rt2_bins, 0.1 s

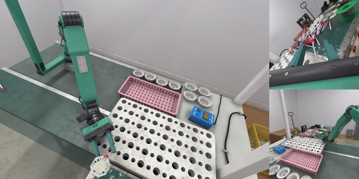R 517 -471 72, 74 -67 -10, -64 -64 -42, 50. Camera 628 -630 599, -19 69 -70, 92 38 12

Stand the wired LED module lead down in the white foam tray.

0 123 132 130 128 129 128 140
